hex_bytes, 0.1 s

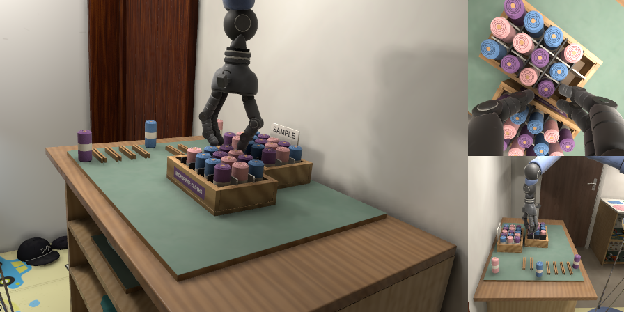R 7 225 909, -2 100 -4, -90 0 44, 43, tips 0 -34 177, 15 32 178, -15 32 178. Base. Camera 339, 2 28 96, 100 -8 0

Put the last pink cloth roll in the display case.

75387379C800800800B7C800800800800800800800800800800800800
